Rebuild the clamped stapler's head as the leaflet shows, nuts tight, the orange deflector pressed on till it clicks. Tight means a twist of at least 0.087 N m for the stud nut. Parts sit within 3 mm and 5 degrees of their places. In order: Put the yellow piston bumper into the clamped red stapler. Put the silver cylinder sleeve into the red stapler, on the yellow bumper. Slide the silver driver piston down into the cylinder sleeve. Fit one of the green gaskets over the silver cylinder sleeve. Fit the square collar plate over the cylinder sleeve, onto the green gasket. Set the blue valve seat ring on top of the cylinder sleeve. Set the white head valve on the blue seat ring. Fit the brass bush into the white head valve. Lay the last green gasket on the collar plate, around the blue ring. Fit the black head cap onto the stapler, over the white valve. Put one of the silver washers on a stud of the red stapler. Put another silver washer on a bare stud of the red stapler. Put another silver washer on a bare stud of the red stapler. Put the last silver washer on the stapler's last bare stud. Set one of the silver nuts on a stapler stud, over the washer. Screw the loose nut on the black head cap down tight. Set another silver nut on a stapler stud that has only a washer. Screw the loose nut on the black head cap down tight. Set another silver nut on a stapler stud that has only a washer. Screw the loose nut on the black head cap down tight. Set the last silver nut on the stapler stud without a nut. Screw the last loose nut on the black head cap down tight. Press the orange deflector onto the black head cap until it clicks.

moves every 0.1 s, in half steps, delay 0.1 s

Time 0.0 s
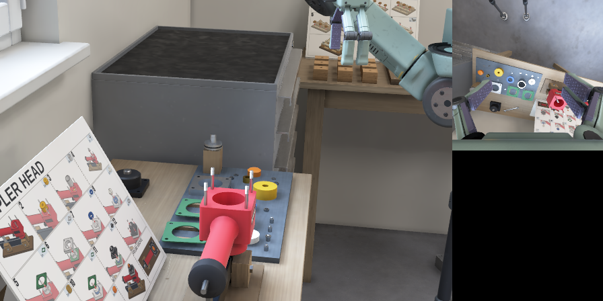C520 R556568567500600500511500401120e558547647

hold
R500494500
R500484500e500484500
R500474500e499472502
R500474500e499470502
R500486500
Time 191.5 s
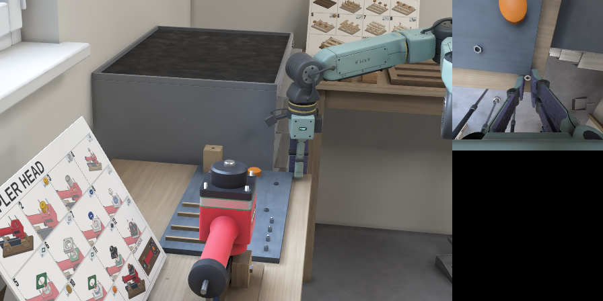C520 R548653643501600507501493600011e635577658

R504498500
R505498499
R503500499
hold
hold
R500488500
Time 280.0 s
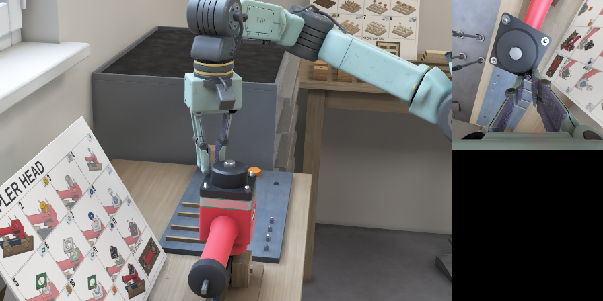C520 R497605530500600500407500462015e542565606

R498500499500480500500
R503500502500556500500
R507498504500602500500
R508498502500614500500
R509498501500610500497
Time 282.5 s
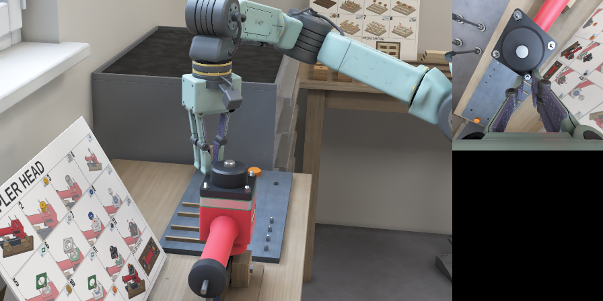C520 R497605530500600500416500446015e541567606

R499500497500476500500
R500500500
hold
R500500500500508500494
R501500503500542500500
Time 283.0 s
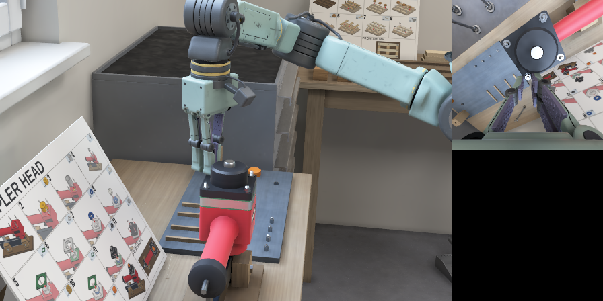C520 R496605530500600500435500424015e540569605

R504500505500580500500
R507500504500604500500
R508500502500614500497
R509500501500614500497
R507500500500594500505
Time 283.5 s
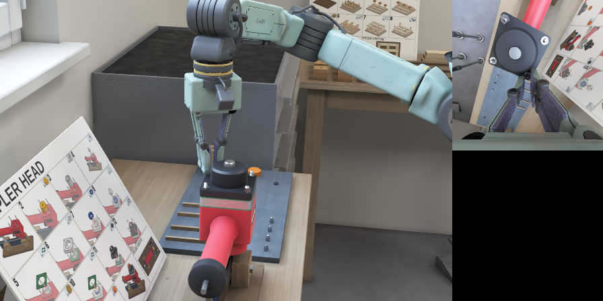C520 R497606531500600500401500483010e543564606

R501500498500520500500
R496500500500444500500
R493500500500398500500
R492500498500388500500
R492500498500388500500
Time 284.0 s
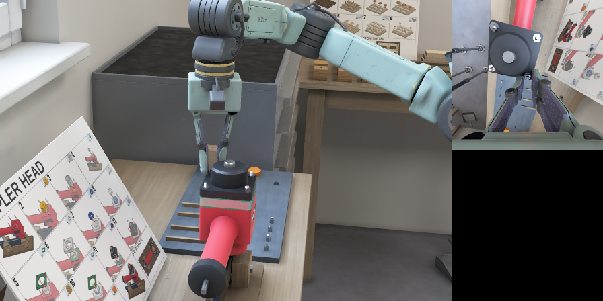C520 R498606530500600500401500483015e543564607

R495500497500406500493
R498500499502478501500
R503500502502556501500
R507500504500602500500
R508500502498614499500
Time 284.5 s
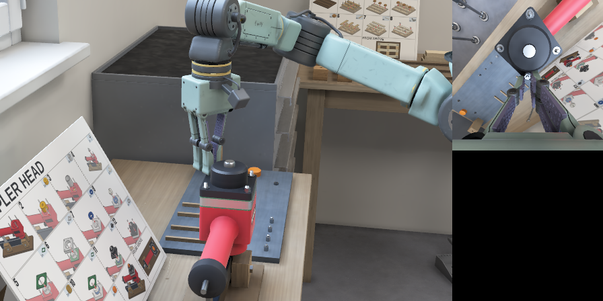C520 R497606530500600500416500445011e541567606

R509500501501612498497
R507498500501592498505
R501498498500520500500
R496500500500444500500
R493502500500398500500
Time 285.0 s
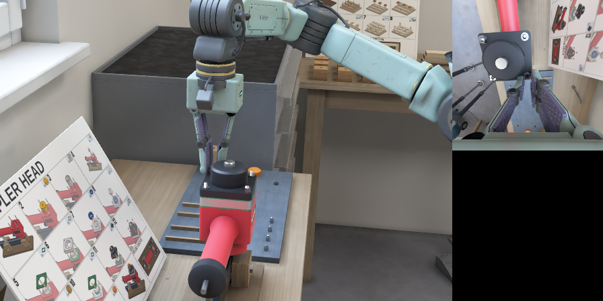C520 R498605531500600500402500518014e544562607

R492500498500386500500
R493500496500388500500
R495500497500406500493
R498500499500480500500
R503500502500554500500
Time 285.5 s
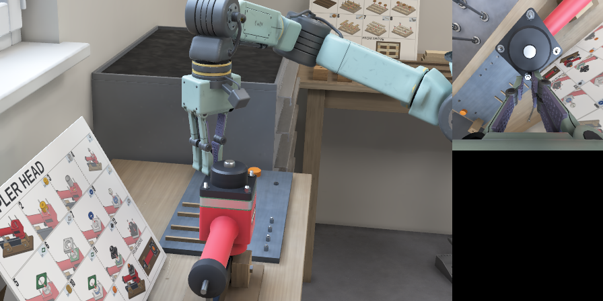C520 R497606530500600500426500433015e541568605

R507500504500600500500
R508500502500614500500
R509500501500612500497
R507498500500596500505
R501498498500524500500
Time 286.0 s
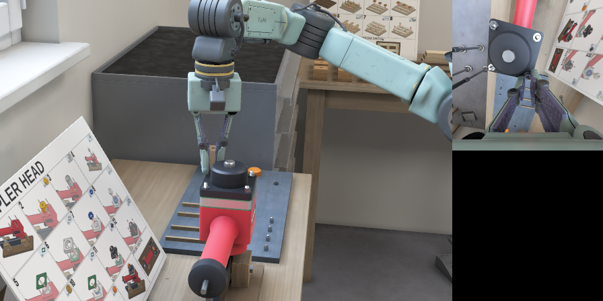C520 R498606531500600500400500502010e543563607

R496500500500444500500
R493502500500398500500
R492500498500388500500
R492500498500388500500
R495500497500406500493
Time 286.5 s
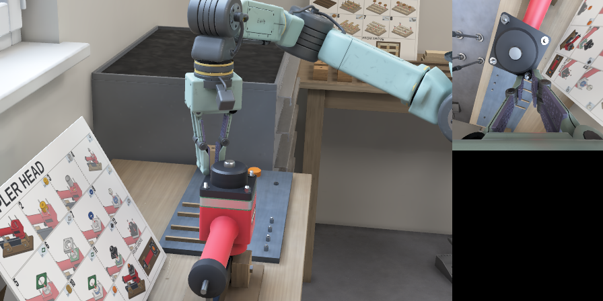C520 R497606530500600500407500463015e542566606

R498502499501478498500
R503500502500556500500
R507500504500602500500
R508500502500614500500
R509498501501610498497
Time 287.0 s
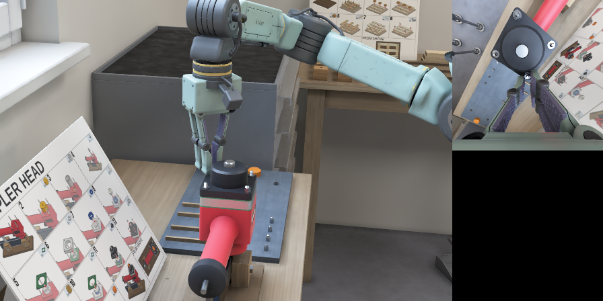C520 R497606531500600500407500464010e542566606

R507498500500592500505
R501498498500522500500
R496500500500446500500
R493502500500400500500
R492500498500388500500
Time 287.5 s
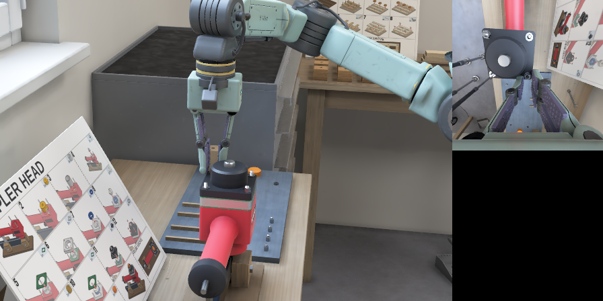C520 R498605531500600500400500502015e543563607

R493500496500390500500
R495500497500404500493
R498502499500478500500
R503500502500556500500
R507498504500602500500
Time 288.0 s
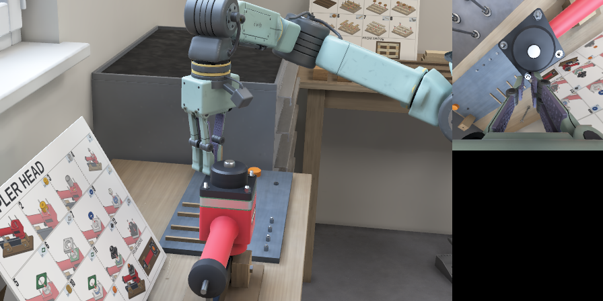C520 R496606530500600499426500433011e541568605

R508498502500612500500
R509498501501612498497
R507498500501596498505
R501498498500524500500
R496500500500446500500
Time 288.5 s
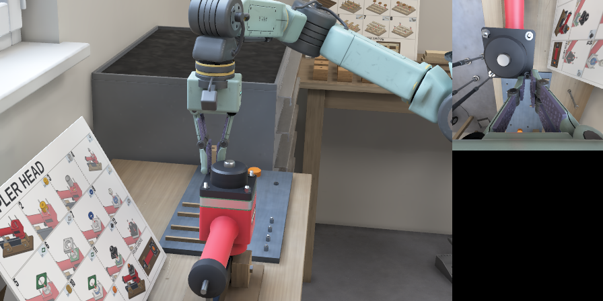C520 R498606531500600500402500518011e544562607

R493502500500400500500
R492502498500388500500
R493500496500388500500
R495500497500404500493e494508494
R498500499500478500500
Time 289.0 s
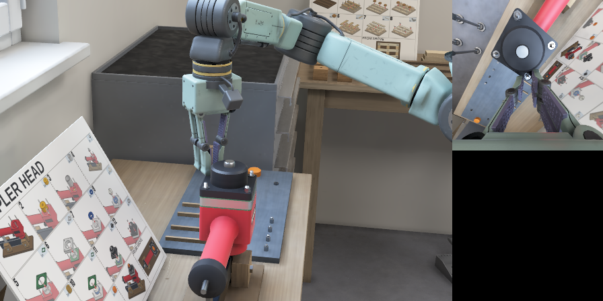C520 R497606530500600500416500445015e541567605

R503500502500556500500
R507500504500602500500
R508500502500614500500
R509498501500614500497
R507498500500596500505
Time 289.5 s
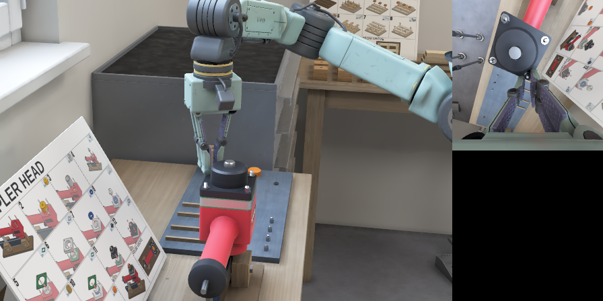C520 R497606531500600500402500482010e543563606

R501498498500524500500
R496498500500444500500
R493502500500398500500
R491502499500386500500
R493500496500390500500
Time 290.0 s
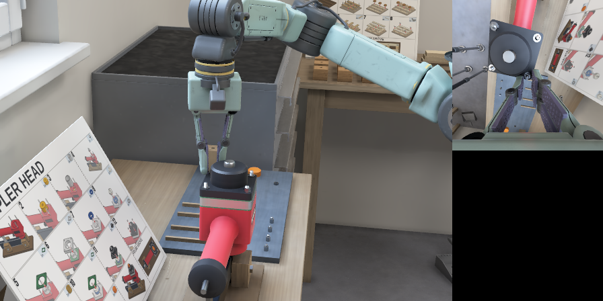C520 R498606531500600500402500482015e543563606

R496500495500402500500
R498500496500436500500
hold
hold
hold
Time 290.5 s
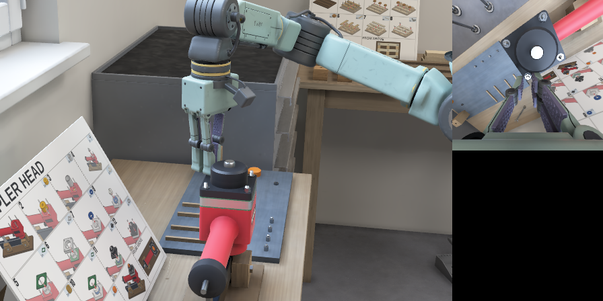C520 R496606530500600500435500424015e541568605

R501500503500542500493
R504500505500584500500
R507500504500606500500
R508500502500612500500
R509500501500612500500
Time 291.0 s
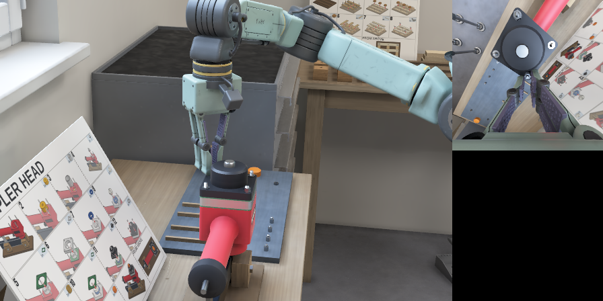C520 R497606531500600500407500463011e542565606

R507498500500596500504e515468502
R501498498498522499500
R496498500498444499500
R493502500501400498500
R492502498502386501500
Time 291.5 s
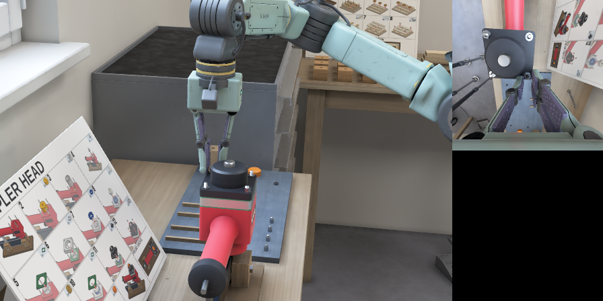C520 R498605531500600499400500503015e544561607

R493500496500388500500
R495500497500408500494
R498500499500476500500
R503500502500554500500
R506500506500602500500
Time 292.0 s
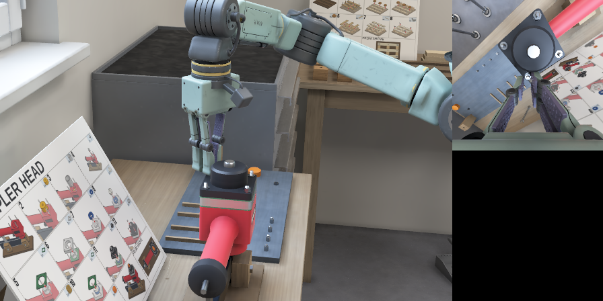C520 R497606530500600500426500433012e541567605

R507500504500612500495
R508500502501614498500
R506498501501604498500
R504498500500564500504
R500498500502524501500
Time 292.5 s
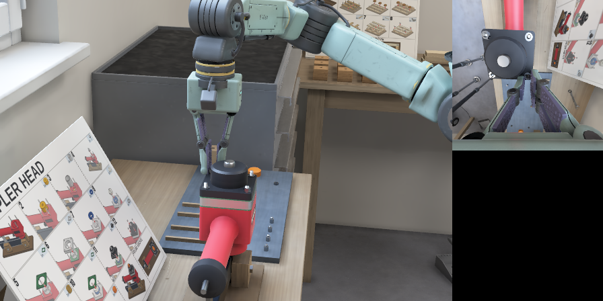C520 R498606530500600500402500520011e545560607

hold
hold
hold
hold
R497500501500458500510
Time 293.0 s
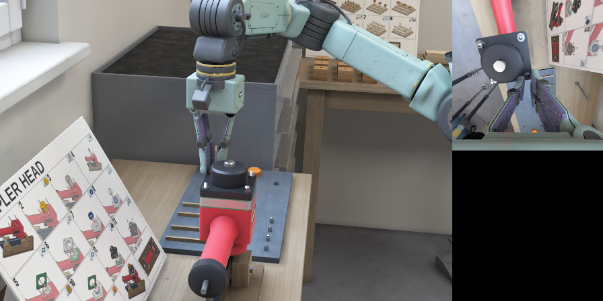C520 R499606530500600500405500531011e545559606

R493500500499418502504
R492502498500396500500
R495500497500394500500
R496500495500404500500
R497500498500418500500
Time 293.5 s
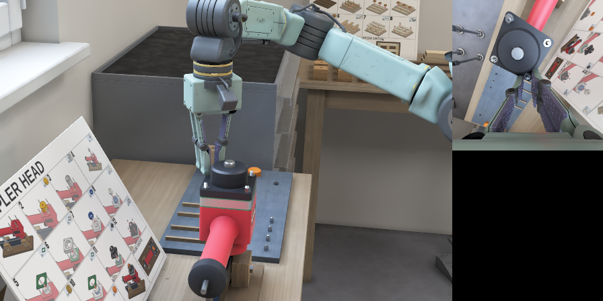C520 R497606530500600500409500458015e542564606

R497500498500448500500
R498500499
hold
hold
R502502501500514500485
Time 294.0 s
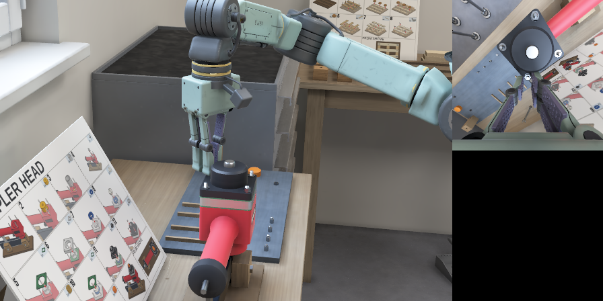C520 R497606530500600500426500433015e541567605

R503502499500530500500
R503500499500536500500
R502500501500536500500
R502500501500538500500
R502500501500538500500
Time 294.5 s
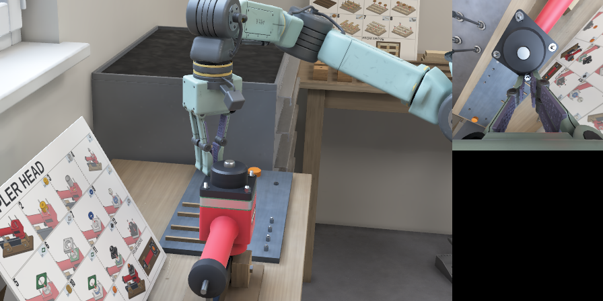C520 R497606530500600500411500454011e542565606

R502500501500536500500
R502500501500536500500
R502500501500536500500
R502500501500538500500
R502500501500536500500
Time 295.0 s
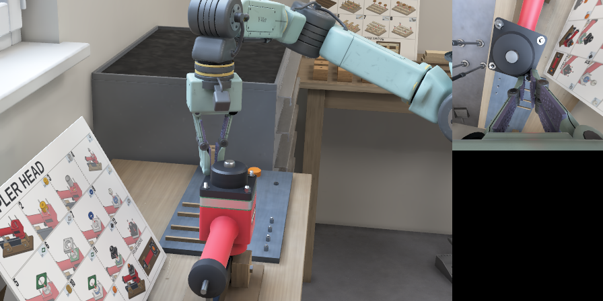C520 R498606530500600500401500486009e543563606

R502500501501536498500
R502500501501536498500
R502500501500538500500
R502500501500538500500
R502500501500534500500
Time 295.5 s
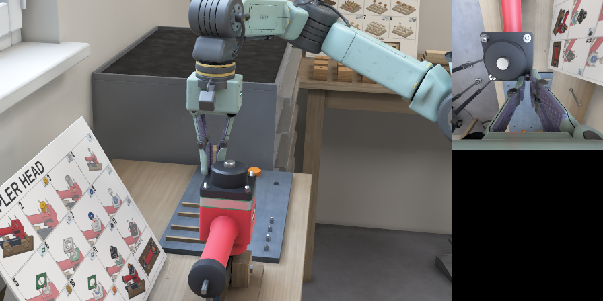C520 R498606530500600500402500520009e544561606

R502500501500522500500
hold
hold
R500500500500500500510
R500500500500500500506
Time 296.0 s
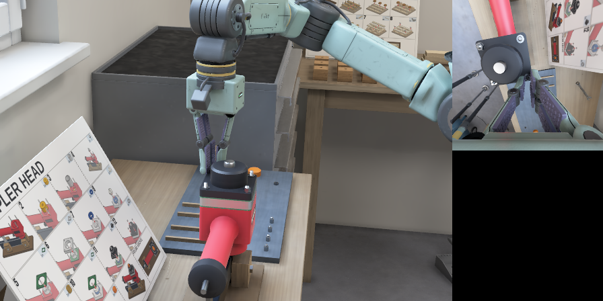C520 R498606530500600500405500532009e545559607

hold
hold
R500500500502492501500
R497500501502458501500
R495500501500420500500
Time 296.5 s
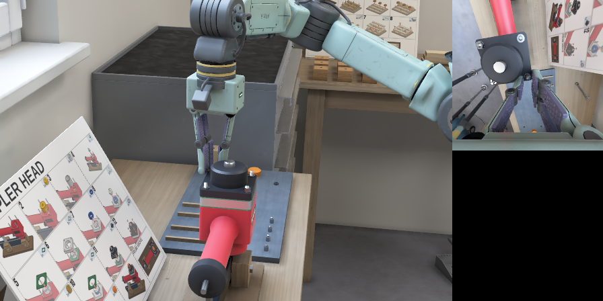C520 R498606530500600500404500528015e545559607

R493500500500398500500
R494500499500392500500
R498500496500402500500
R497502498500416500500
R497500498500448500500
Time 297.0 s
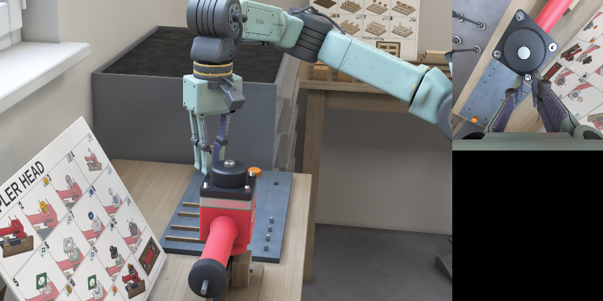C520 R497606530500600500417500445015e542566606

R498500499
hold
hold
R500500500500502500485
R500500500500504500500
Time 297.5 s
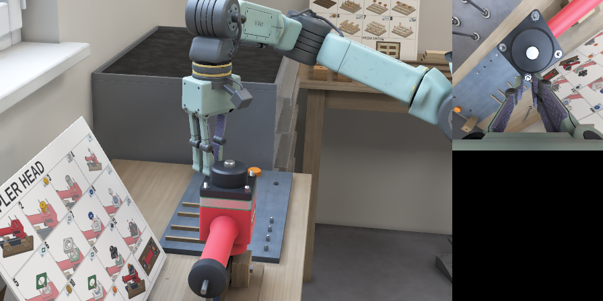C520 R497606530500600500426500433015e541567605

R500500500500508500500
R502500501500514500500
R502500501500518500500
R502500501500518500500
hold
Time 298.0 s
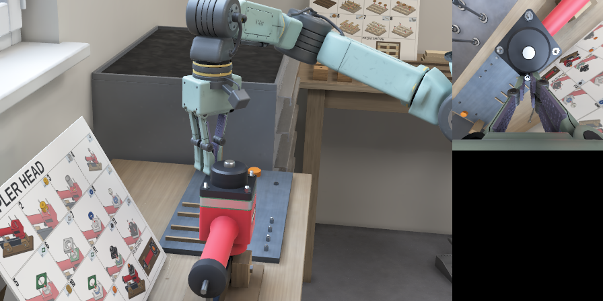C520 R497606530500600499419499441010e541566606

hold
hold
R502500501501510498500
R502500501501518498500
R502500501501522498500
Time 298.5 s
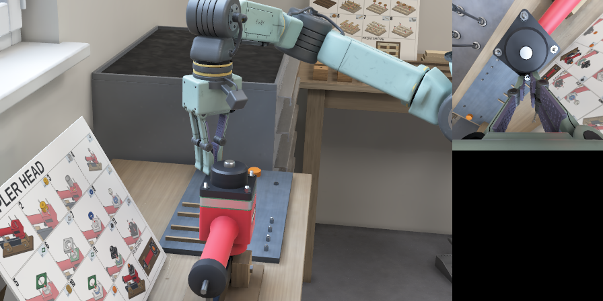C520 R497606530500600500415500447009e542566606

R502500501500520500500
R502500501500516500500
R502500501500512500500
R502500501500508500500
hold
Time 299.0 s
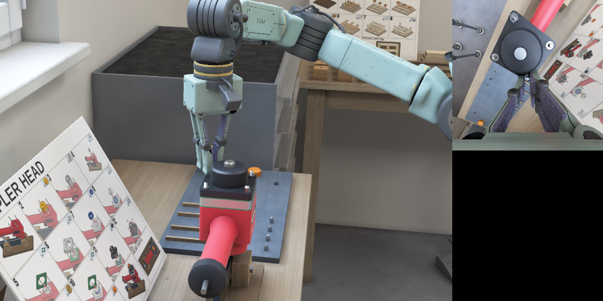C520 R497606530500600500409499460009e542565606

hold
R502500501501508498500
R502500501501518498500
R502500501501522498500
R502500501500522500500
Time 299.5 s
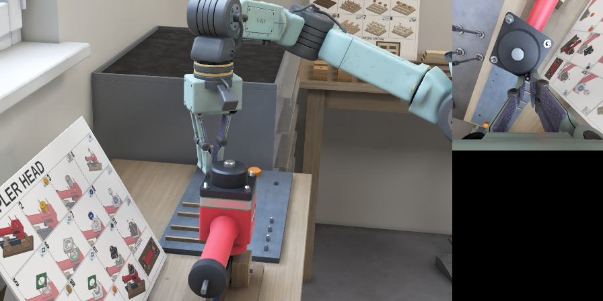C520 R497606530500600500405500468009e542564606

R502500501500518500500
R502500501500512500500
R500500500500506500500
hold
hold
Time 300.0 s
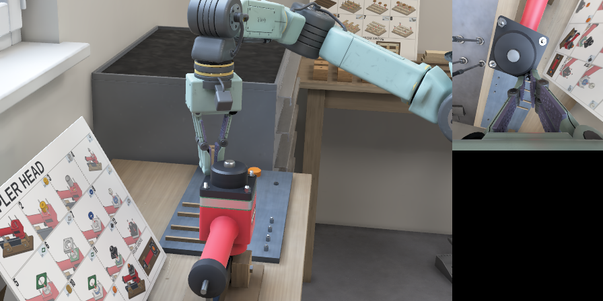C520 R498606530500600500402500478009e543564606

R500500500500506500500
R502500501500512500500
R502500501500514500500
R502500501500514500500
R502500501501512498500
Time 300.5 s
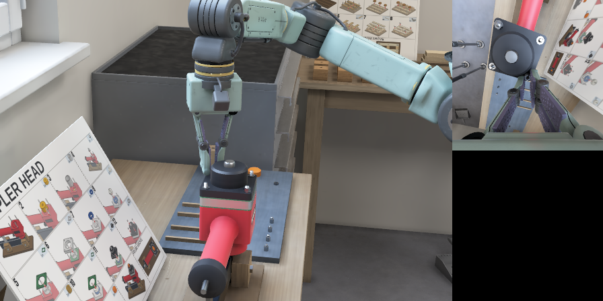C520 R498606530500600500401500485009e543563606

R500500500501510498500
hold
hold
hold
R502500501500510500500
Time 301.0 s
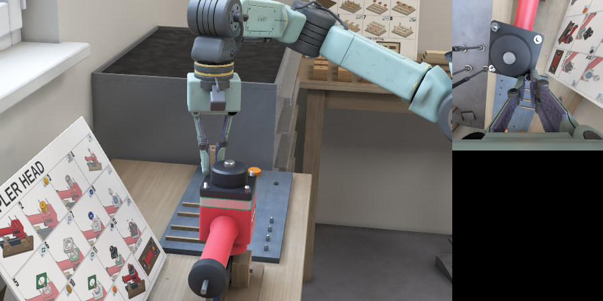C520 R498606530500600500400500491009e543563606

R502500501500518500500
R502500501500522500500
R502500501500520500500
R502500501500518500500
R502500501500514500500
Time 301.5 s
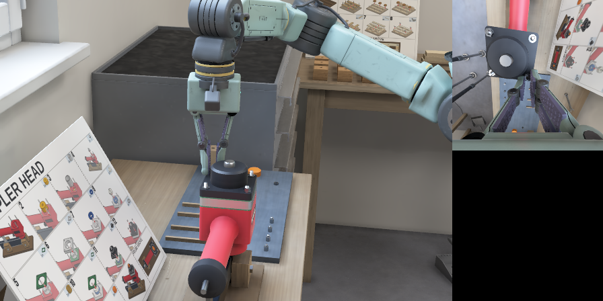C520 R498606530500600500400500505009e544562606

hold
hold
hold
R500500500500506500500
R502500501500512500500
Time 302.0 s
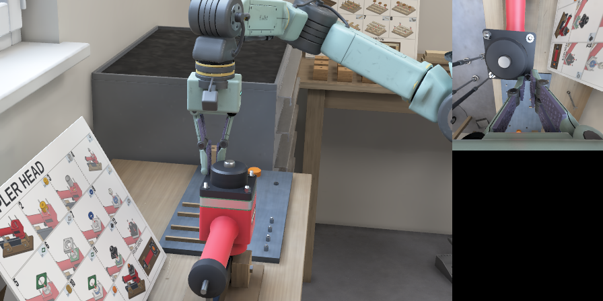C520 R498606530500600499400500510009e544561606

R502500501500514500500
R502500501500514500500
R500500500501512498500
R500500500503510499500
hold
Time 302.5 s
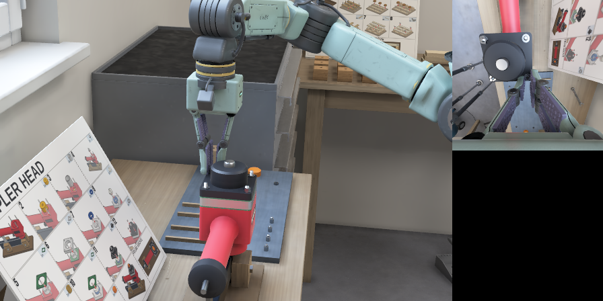C520 R498606530500600500402500520009e544560606

hold
hold
R500500500500502500510
R500500500500502500506
hold
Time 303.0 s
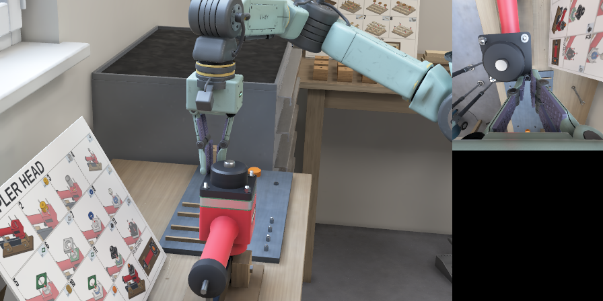C520 R498606530500600500402500522013e544560606

hold
R500500500
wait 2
R500488500
R500472500
R502452501
R501436505
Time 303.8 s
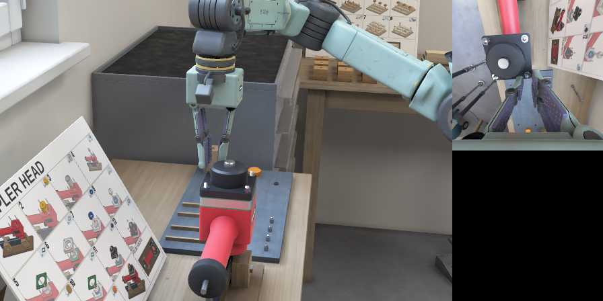C520 R498602530500600500402500522016e545559606

R506424517
R512424535500502500504
R523446564500506500500
R531474590500508500500
R537506607500510500500
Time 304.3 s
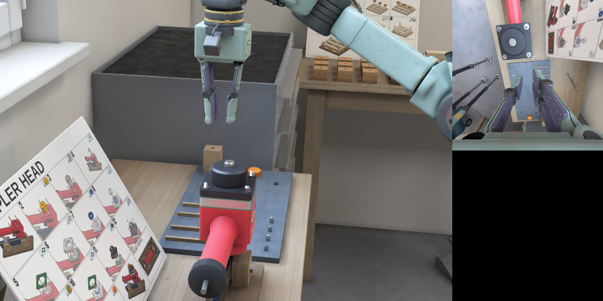C520 R502585540500600500403500525020e550552609

R541528614500512500500
R541544614501516498500
R540554611501518498500
R537560607501518498500
R538564603499518497500
